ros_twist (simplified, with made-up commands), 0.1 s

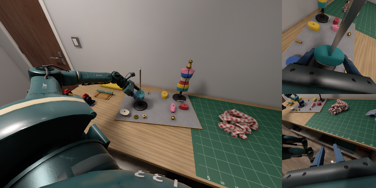R 356 -541 204, 39 66 -64, 86 -50 0, 29. L 486 413 118, 51 -55 -66, -74 -67 -2, 87. Base. Head 42 37. Camera 94 57 525, 60 53 -60, 66 -75 0

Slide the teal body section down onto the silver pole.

right_twist: {linear: {x: 0.000, y: 0.000, z: 0.000}, angular: {x: 0.00, y: 0.00, z: 0.00}}
right_gripper: {position: 0.029}
left_twist: {linear: {x: -0.003, y: -0.003, z: 0.001}, angular: {x: 0.00, y: 0.00, z: 0.00}}
left_gripper: {position: 0.100}
cmd_vel: {linear: {x: 0.000, y: 0.000}, angular: {z: 0.00}}
head: {pan: 0.00, tilt: 0.00}
